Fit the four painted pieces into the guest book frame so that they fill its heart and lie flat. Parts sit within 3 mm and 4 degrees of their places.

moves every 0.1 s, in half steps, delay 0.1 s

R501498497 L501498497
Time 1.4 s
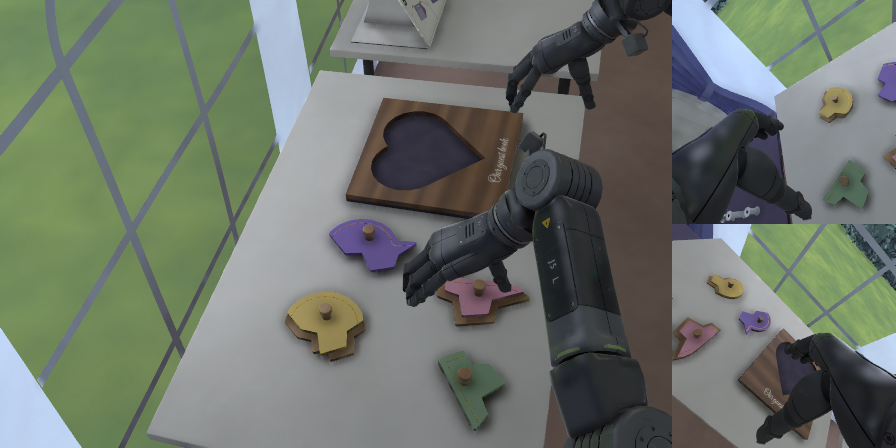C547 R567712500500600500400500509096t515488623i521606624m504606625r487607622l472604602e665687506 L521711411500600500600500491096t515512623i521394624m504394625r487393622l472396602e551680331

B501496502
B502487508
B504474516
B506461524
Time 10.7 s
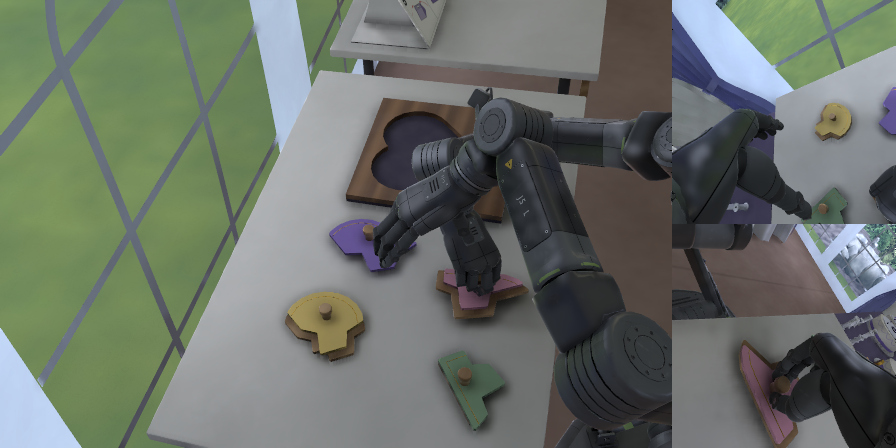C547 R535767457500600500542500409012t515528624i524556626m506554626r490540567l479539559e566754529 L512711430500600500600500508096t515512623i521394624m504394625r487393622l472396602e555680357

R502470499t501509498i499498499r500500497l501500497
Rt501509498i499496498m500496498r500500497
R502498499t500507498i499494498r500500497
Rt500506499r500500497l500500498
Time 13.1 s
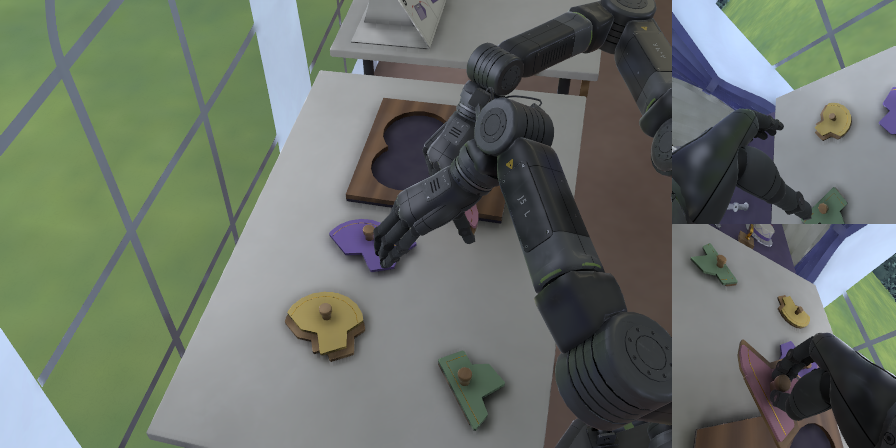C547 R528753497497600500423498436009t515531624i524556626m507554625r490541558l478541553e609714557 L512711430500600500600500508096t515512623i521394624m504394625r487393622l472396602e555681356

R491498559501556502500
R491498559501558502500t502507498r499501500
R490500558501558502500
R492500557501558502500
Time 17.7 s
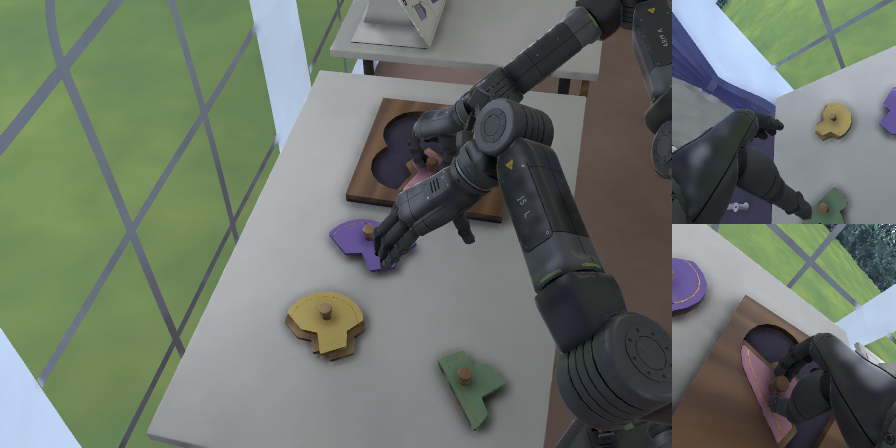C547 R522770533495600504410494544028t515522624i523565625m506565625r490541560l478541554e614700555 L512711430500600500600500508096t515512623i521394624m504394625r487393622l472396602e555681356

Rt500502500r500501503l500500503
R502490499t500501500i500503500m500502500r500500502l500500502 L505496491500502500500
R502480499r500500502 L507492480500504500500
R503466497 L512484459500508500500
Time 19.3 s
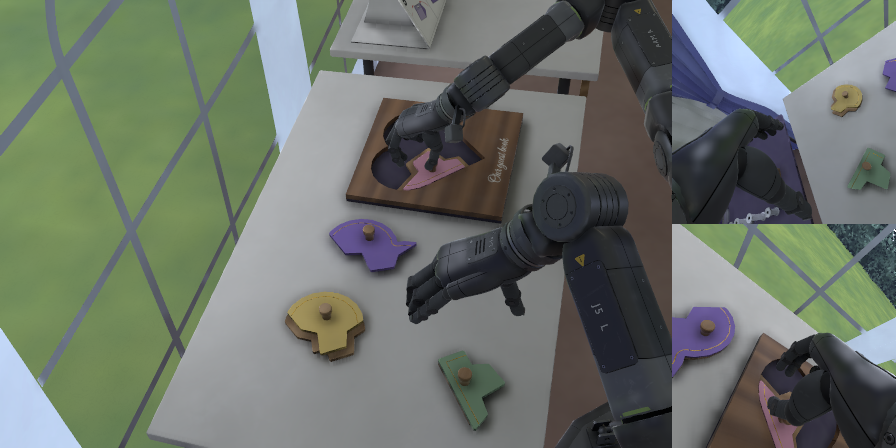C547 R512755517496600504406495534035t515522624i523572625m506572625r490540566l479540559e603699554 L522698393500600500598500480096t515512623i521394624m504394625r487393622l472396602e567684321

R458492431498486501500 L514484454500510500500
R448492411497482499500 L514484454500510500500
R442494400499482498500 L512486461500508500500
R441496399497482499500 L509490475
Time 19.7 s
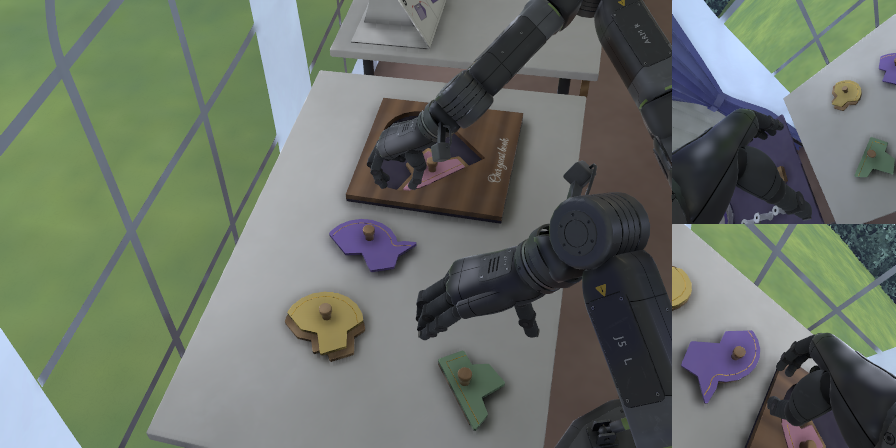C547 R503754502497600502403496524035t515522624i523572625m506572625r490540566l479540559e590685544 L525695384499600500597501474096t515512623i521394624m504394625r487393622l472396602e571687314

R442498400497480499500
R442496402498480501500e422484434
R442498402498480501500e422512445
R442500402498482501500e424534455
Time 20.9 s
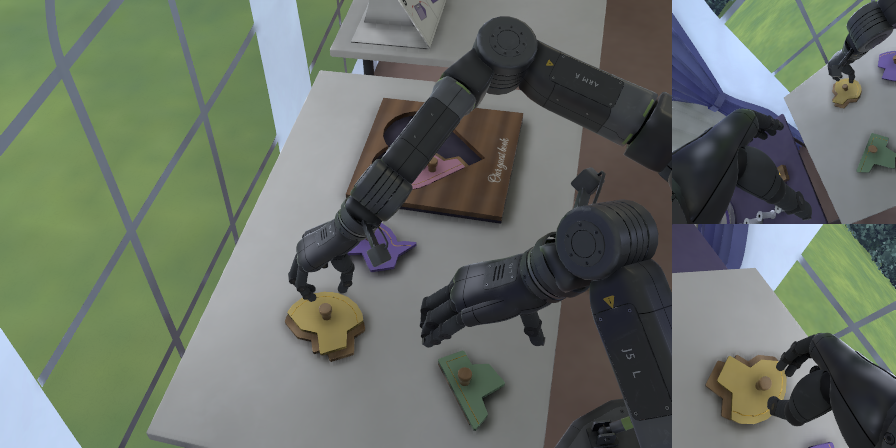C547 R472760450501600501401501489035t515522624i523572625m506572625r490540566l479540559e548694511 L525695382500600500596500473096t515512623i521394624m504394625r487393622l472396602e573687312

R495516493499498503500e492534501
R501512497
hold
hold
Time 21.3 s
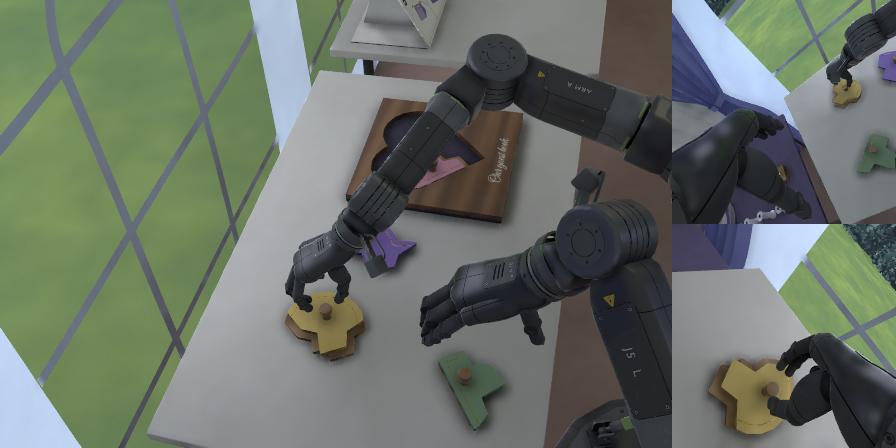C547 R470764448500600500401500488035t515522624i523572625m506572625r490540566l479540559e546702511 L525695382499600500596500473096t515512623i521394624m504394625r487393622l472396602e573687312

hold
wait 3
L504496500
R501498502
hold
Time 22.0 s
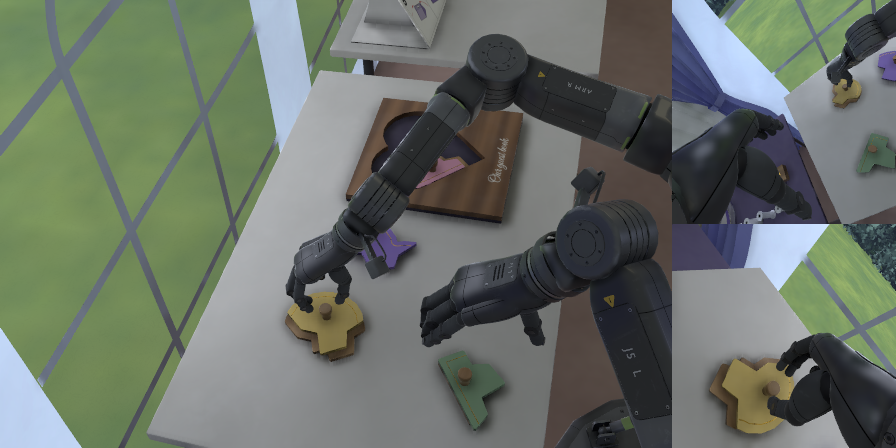C547 R471764448500600500401500488035t515522624i523572625m506572625r490540566l479540559e546703511 L525695382500600500596500473096t515512623i521394624m504394625r487393622l472396602e573687312

hold
L503498501
hold
R503506501
R503518503
R501528504
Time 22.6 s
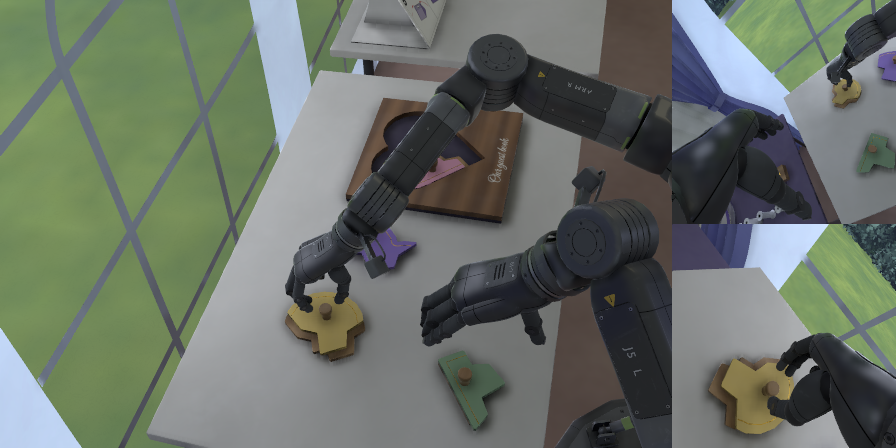C547 R470765448500600500401500488035t515522624i523572625m506572625r490540566l479540559e546703511 L525694382500600500596500473096t515512623i521394624m504394625r487393622l472396602e573687312

R501530504t500501500
R503526501500500500500t500505500i500496500m500496500
R505520502
R505512502t500505500i500496500m500496500e499500498
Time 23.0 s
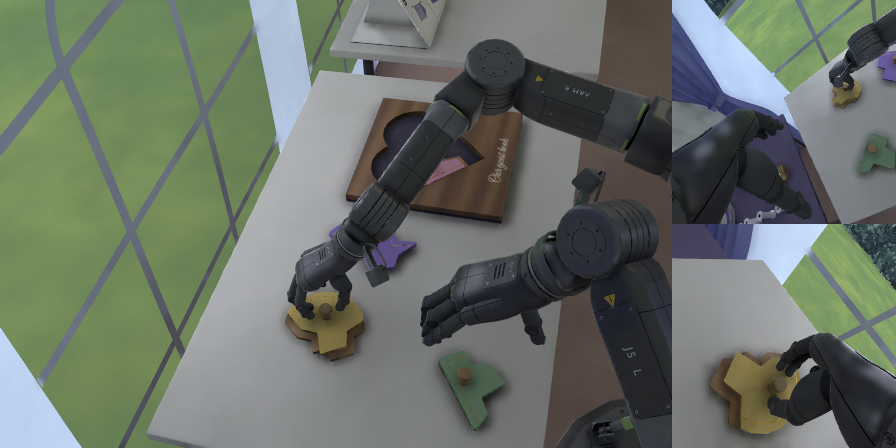C547 R470771449500600500401500488033t515523624i523571625m506571625r490540566l479540559e545705511 L525695382500600500596500473096t515512623i521394624m504394625r487393622l472396602e573687312

R503506503t500504500i500496500m500496500e499496496
Rt500504500i500496500m500496500
Rt500504500i500496500m500496500
Rt500504500i500496500m500496500
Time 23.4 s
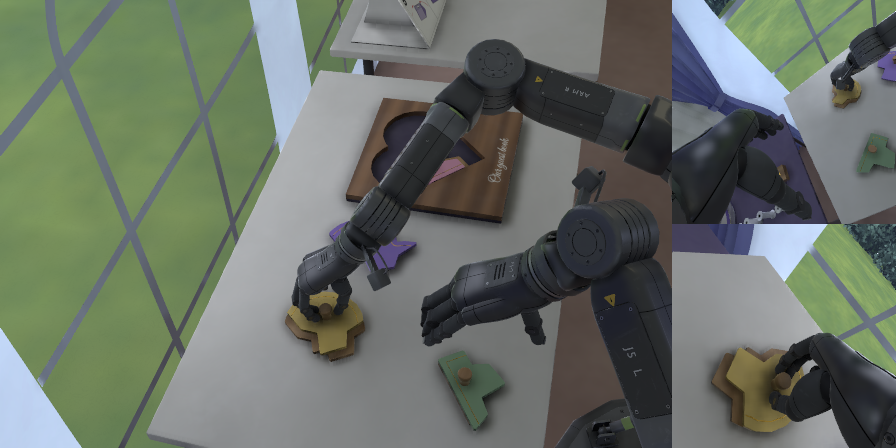C547 R471773449500600500401500488022t515529624i523566625m506566625r490540566l479540559e545705511 L525695382500600500596500473096t515512623i521394624m504394625r487393622l472396602e573687312

Rt500504500i500496500m500496500
R502498499t500504500i500496500m500496500
Rt500504500i500496500m500496500
R502494499t500499500i500495500m500496500
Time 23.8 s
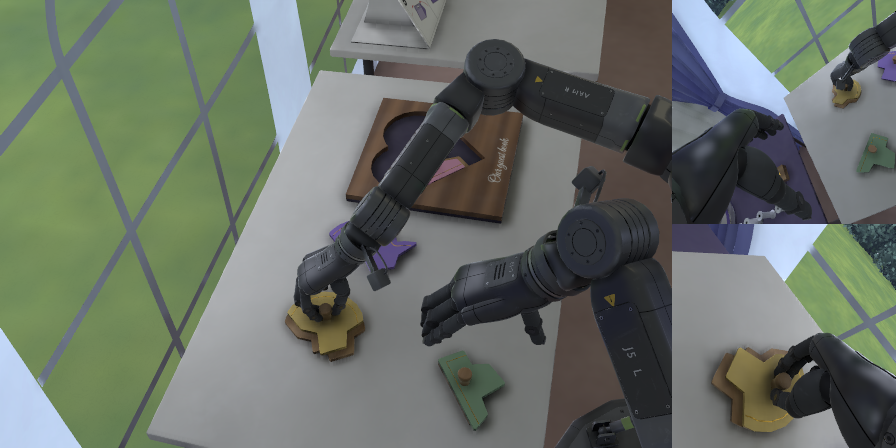C547 R471773449500600500401500488013t515533625i523561625m506561625r490540566l479540559e545705511 L525694382500600500596500473096t515512623i521394624m504394625r487393622l472396602e573687312

R500488500i500501500m500496500
R499474498m500495500
R499458498m500495500e502490499
R501448497t500507498i500496499m500499499e502488499
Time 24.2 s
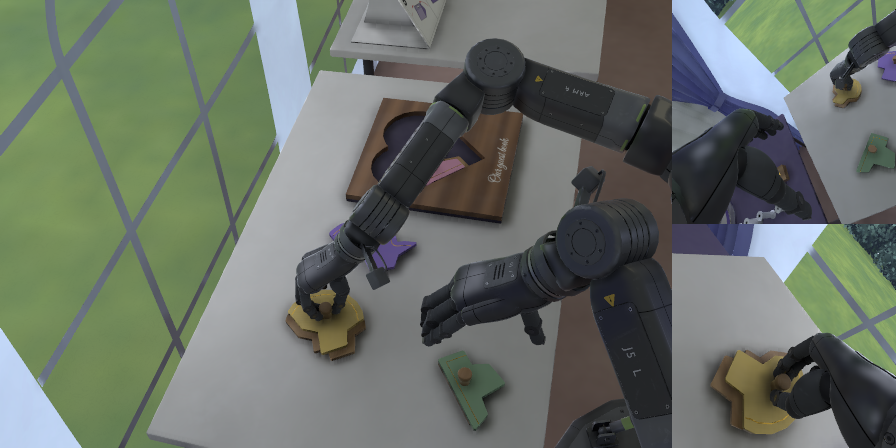C547 R471771449500600500401500488013t515531625i523561626m506557626r490540566l479540559e546704511 L525695382500600500596500473096t515512623i521394624m504394625r487393622l472396602e573687312

R503448501t500510498i500494499r500500497l500500498
R502462499
Ri499494499m500499499r500500497l500500497
R502494499t502506498m500498499r500500497
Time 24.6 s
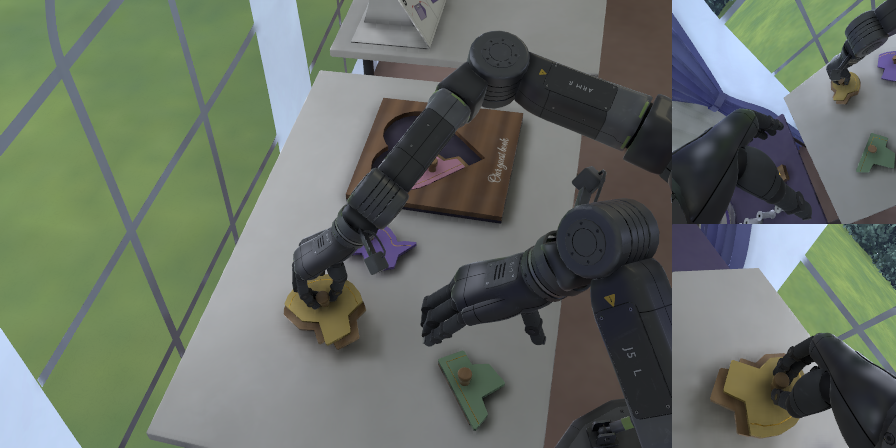C547 R470762449500600500401500488010t514533624i524561626m506557625r490540564l479540558e546701511 L525694382500600500596500473096t515512623i521394624m504394625r487393622l472396602e573687312

Rm500497499l501500498
Rr500500497l501501498
R504492505
R508478516i499494498m500499499r500501498l500501498
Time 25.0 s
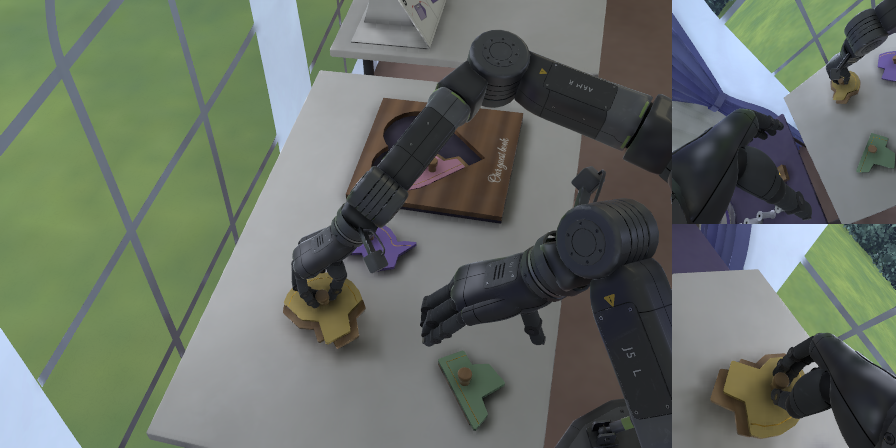C547 R470762449500600500401500488010t515533624i524560626m506556625r490540561l479540555e546701511 L525695382500600500596500473096t515512623i521394624m504394625r487393622l472396602e573687312

R515466533498498501500
R523464553496496501500e536474548
R531468574494496502500r500501499l500500499e546480563
R538474592494496500500e563480574
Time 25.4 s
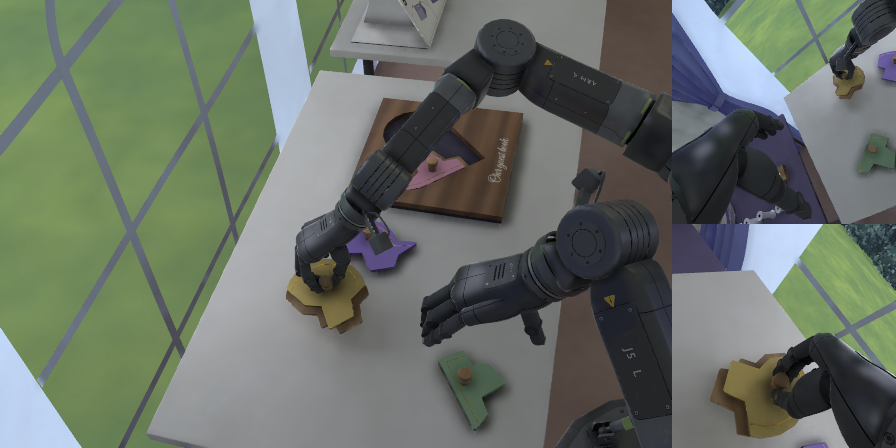C547 R473757455500600499401499487010t515533624i524560626m506556624r490541559l479541553e551698517 L525695382500600500596500473096t515512623i521394624m504394625r487393622l472396602e573687312

R544480605494494500500e573492583
R546484611494494500500e581494580
R548488612494494502500e585510578
R548492610494494500500e585528574
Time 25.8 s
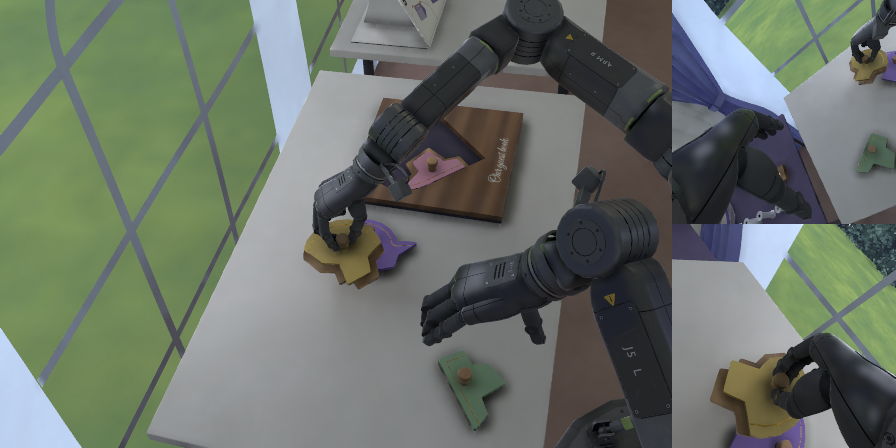C547 R480753475499600494401498483010t515533624i524560626m506556624r490542558l478541553e565695533 L525694382500600500596500473096t515512623i521394624m504394625r487393622l472396602e573686312

R546494611492492501500e585540568
R546496611492492501500e583542558
R548496610494494500500e583550551
R547494608494494500500t503507499i498494498e578548540
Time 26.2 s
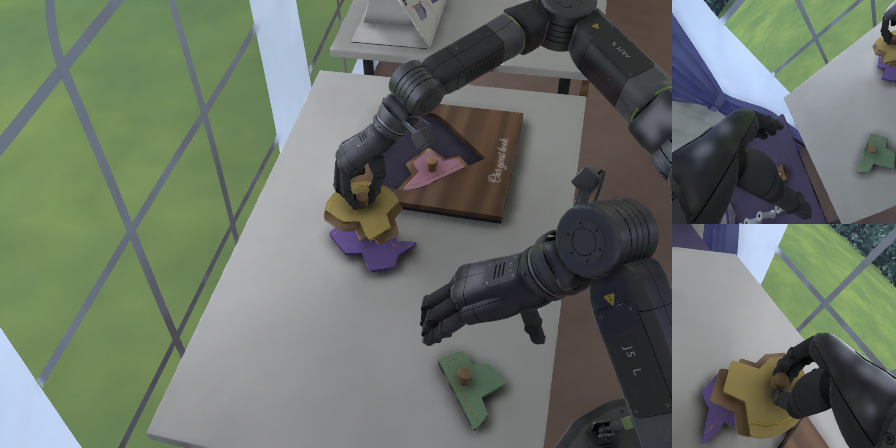C547 R489752497498599489402495479010t515533624i524560626m506556624r490542558l478541553e582702547 L525694383500600500596500473096t515512623i521394624m504394625r487393622l472396602e573687312

R547496608494494500500e573548533
R544498607494494502500
R544500607494494502500
R544500607494494500500m500500501
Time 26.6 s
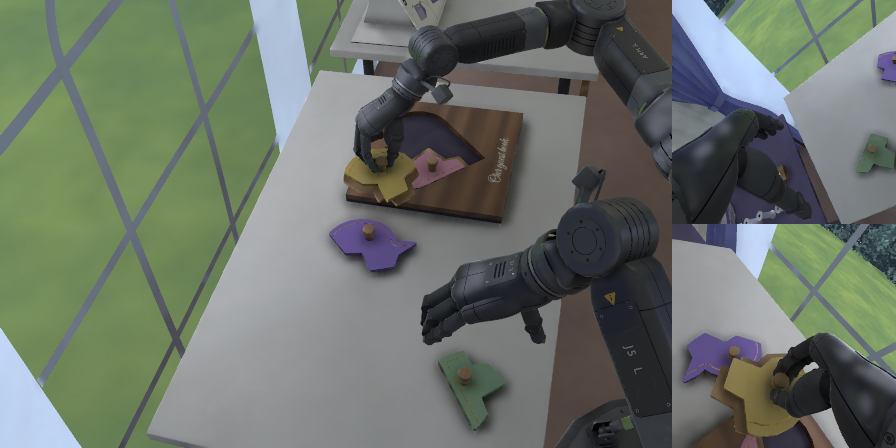C547 R498752519497599484403493475010t516533625i524560626m506556624r490542558l478541553e598712555 L525694383500600500596500473096t515512623i521394624m504394625r487393622l472396602e573687312

R547500608494492500500
R547502608494492500500
R546506606494494500500
R542510602494494500500
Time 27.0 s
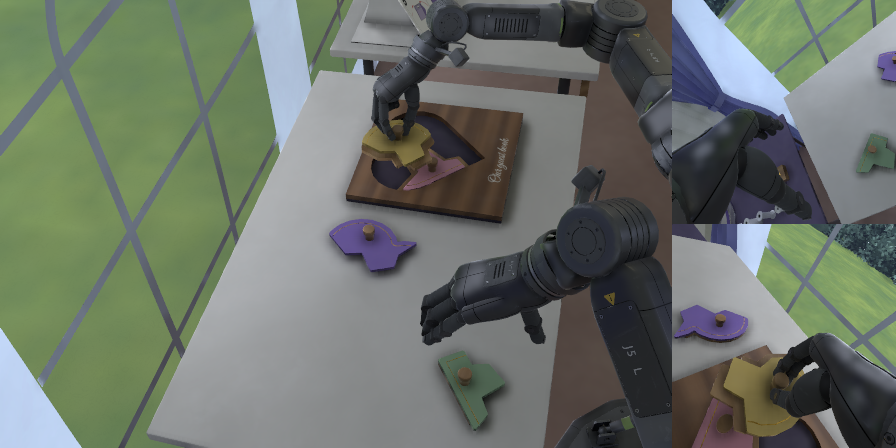C547 R507753541497598479405491471010t516533625i524561626m506556625r490542558l478541553e607719557 L525694383500600500596500473096t515512623i521394624m504394625r487393622l472396602e573687312

R537512589496494500500
R530514572497496499500
R526516554498496501500
R518518536498498501500
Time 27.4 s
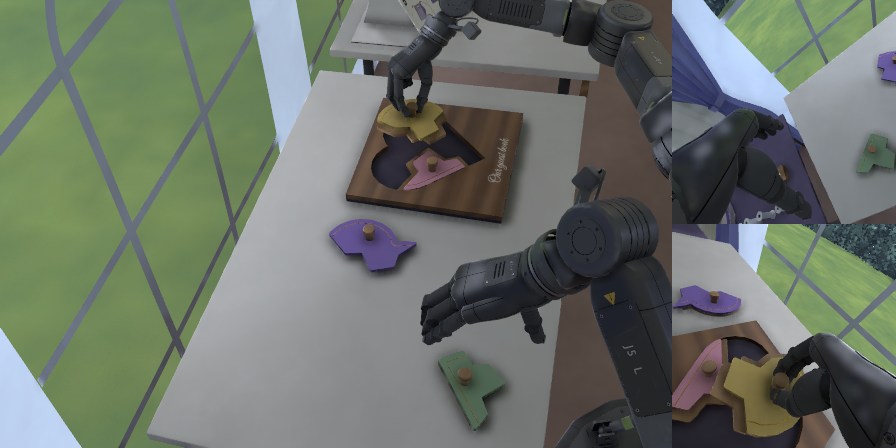C547 R514756559498597475406490468010t516533625i524560626m506556625r490542558l478541553e610721557 L525694383500600500596500473096t515512623i521394624m504394625r487393622l472396602e573687312

R511520522
R506524509
R503528501
R501524497
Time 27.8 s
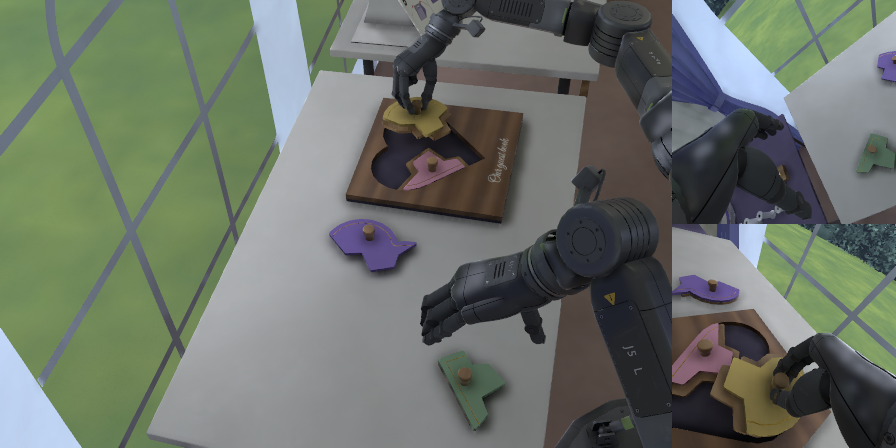C547 R517761565498596474406489467010t516533625i524561626m506556625r490542558l478541553e610722557 L525694383500600500596500473096t515512623i521394624m504394625r487393622l472396602e573687312

R501516497t501507498m500500499
hold
hold
hold
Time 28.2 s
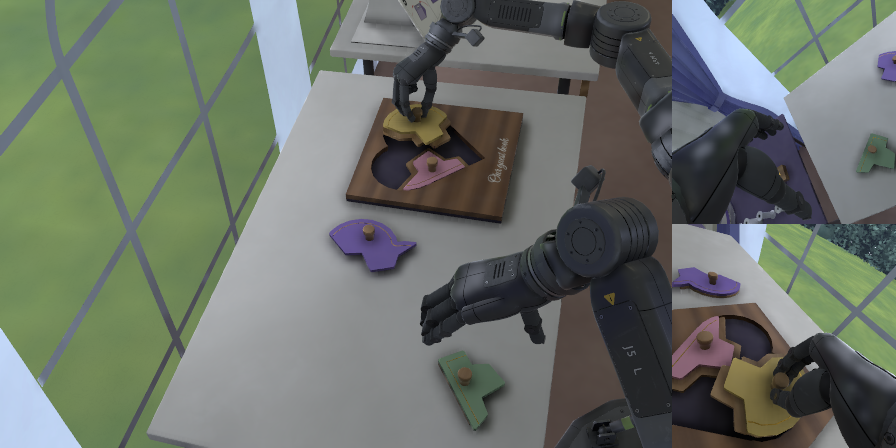C547 R517765565498597474406489468010t515533625i524560626m506556625r490542558l478541553e610722557 L525694383500600500596500473096t515512623i521394624m504394625r487393622l472396602e573687312

hold
hold
R501496497
hold
hold
R503496497
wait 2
R501496497500498500500
R499500498502492499500
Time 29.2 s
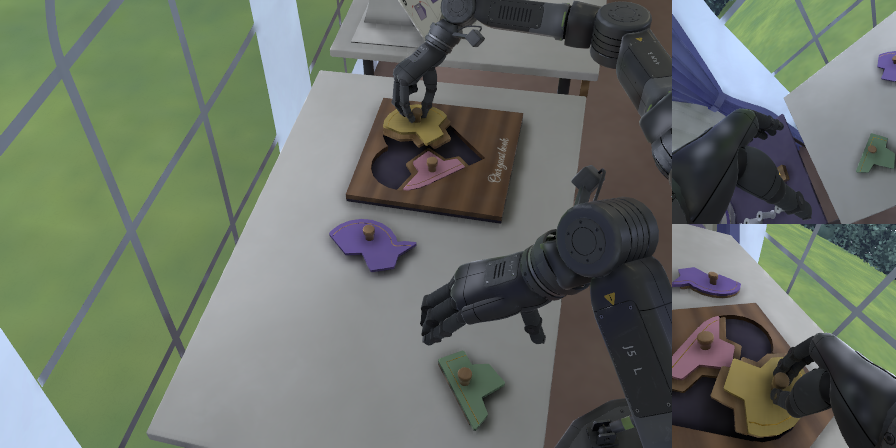C547 R517765565498597474406489467010t515533625i524560626m506556625r490542558l478541553e610722557 L525694383500600500596500473096t515512623i521394624m504394625r487393622l472396602e573687312

R500506500504486499500
R502508499501488497500
R502508499
R502506499
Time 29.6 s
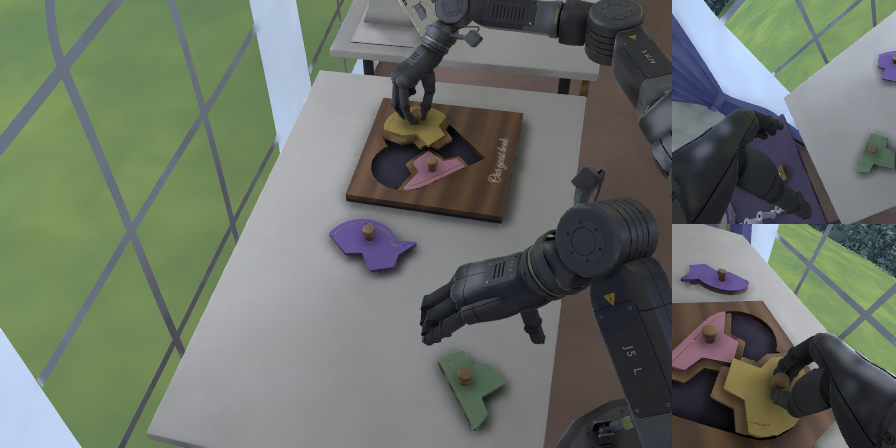C547 R516767565501597475409491460010t515533625i524560626m506556625r490542558l478541553e607720557 L525695383500600500596500473096t515512623i521394624m504394625r487393622l472396602e573687312

R501502504
R501502504
R501504502
R501506497
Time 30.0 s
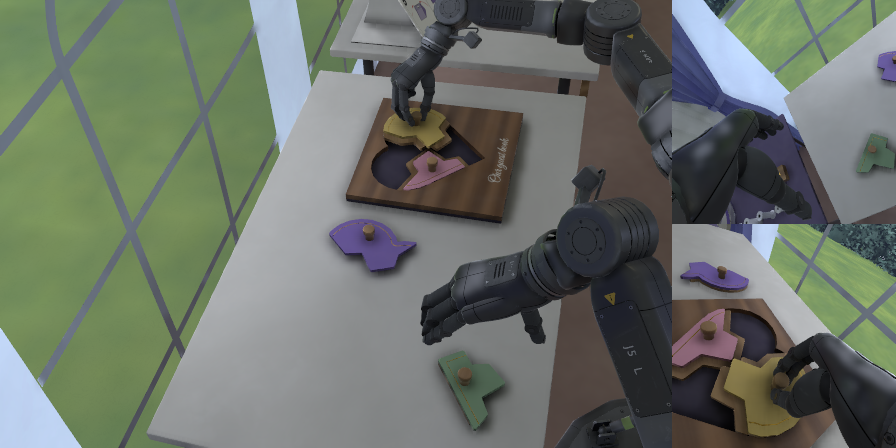C547 R516769566501597475409491461010t515533625i524560626m506556625r490542558l478541553e605719557 L525694383500600500596500473096t515512623i521394624m504394625r487393622l472396602e573687312

R503506497
R503504497
hold
R501498497
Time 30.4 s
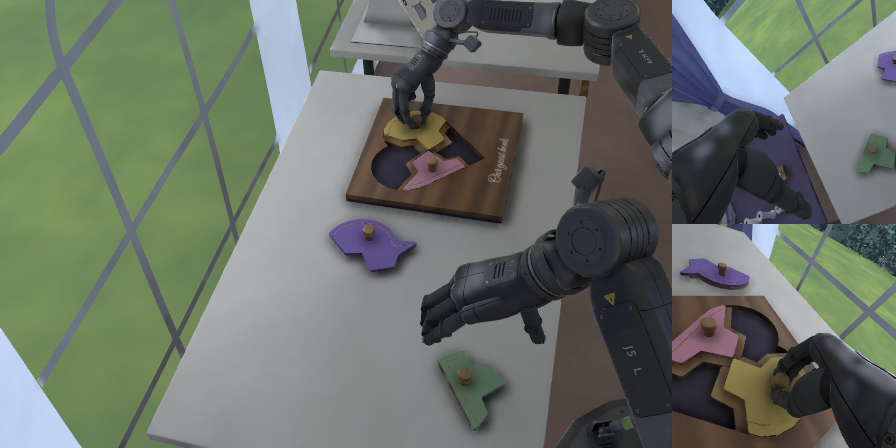C547 R516770566501597475409491461010t515533625i524560626m506556625r490542558l478541553e605719557 L525694383500600500596500473096t515512623i521394624m504394625r487393622l472396602e573687312

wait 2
R502496499t501506498
Rt500503499i500497499
R502494499t500499500i500501500
R503492497m500501500
Rt500498500i500502500m500502500
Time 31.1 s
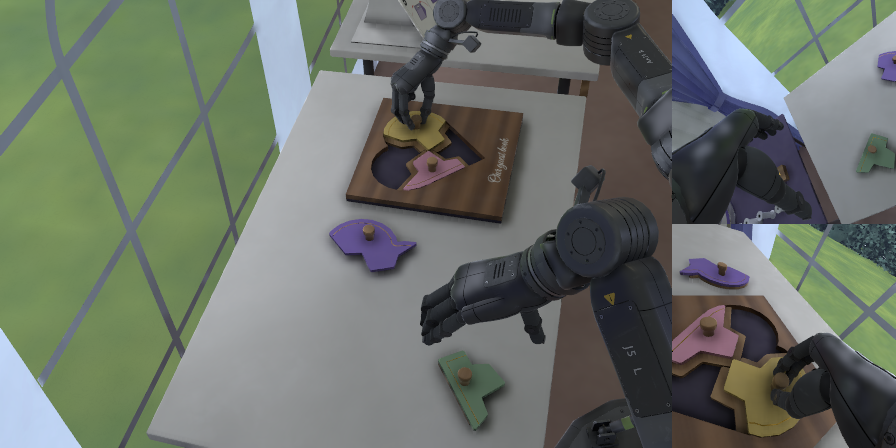C547 R516770566502597475409491461012t515532625i524562626m506556625r490542558l478541553e605719557 L525694383500600500596500473096t515512623i521394624m504394625r487393622l472396602e573687312

R503492497t500498500i500502500m500503500
Rt500496500i500504500m500505500
R502494499t501491499i500508499m500512500r500499503l500500502
Ri500506499m500511500r500499504l500500503
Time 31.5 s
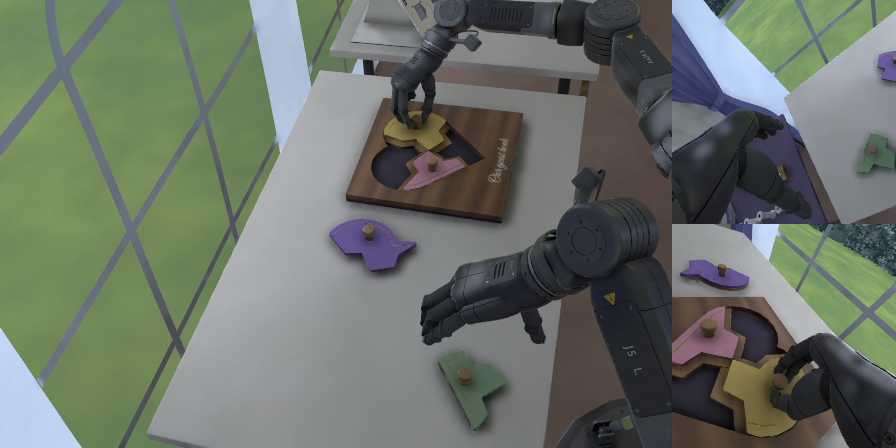C547 R516770565501597475409491461019t515528625i524565626m506561625r490541558l478541553e605719557 L525694383500600500596500473096t515512623i521394624m504394625r487393622l472396602e573687312

Rt500496500l500499503
Rm500502500r500500504l500500503
hold
Rt500501500l500500502
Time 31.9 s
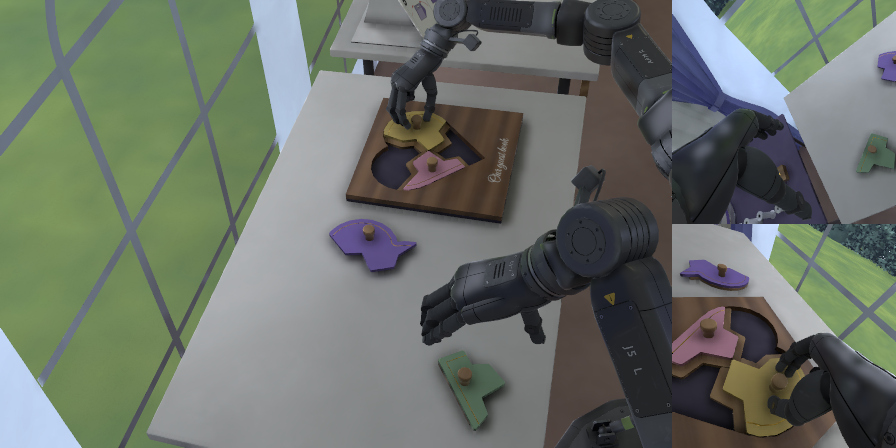C547 R516770566501597475409491461033t515523624i524570625m506570625r490540563l478540557e605719557 L525694383500600500596500473096t515512623i521394624m504394625r487393622l472396602e573687312

R501486497m500500501r500500502
R501474497
R503458497l501500501
R504446499
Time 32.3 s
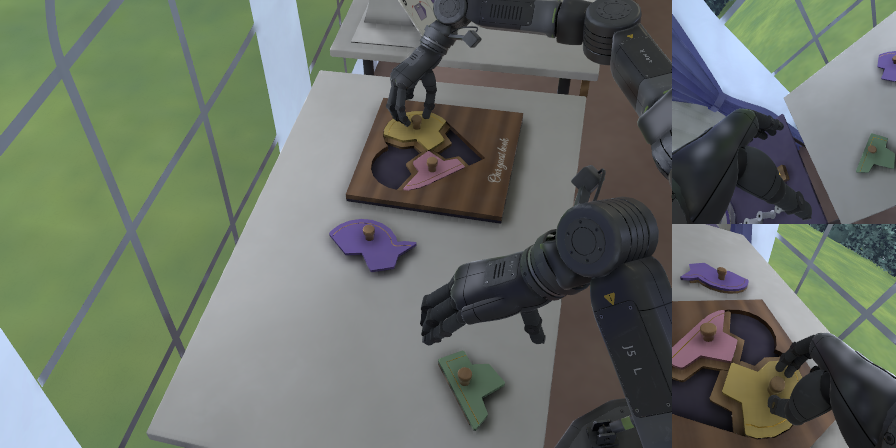C547 R516767566501597475409491461032t515523624i524570625m506570626r490540566l478540558e605719557 L525694383500600500596500473096t515512623i521394624m504394625r487393622l472396602e573687312

R504426499l501499501
R502410499
R501408497
R501418497
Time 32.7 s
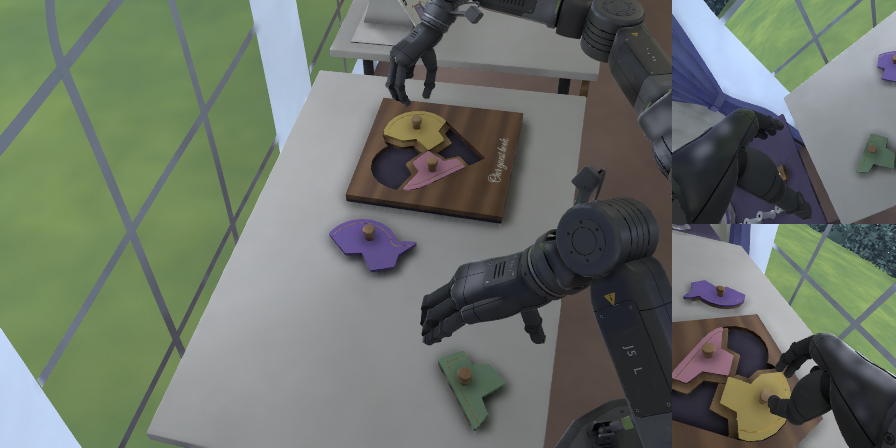C547 R516752566501597475409491461032t515523624i524570625m506570626r490540566l479539559e605718557 L525694383500600500596500473096t515512623i521394624m504394625r487393622l472396602e573687312

R501442497
R502462499
hold
R504492499
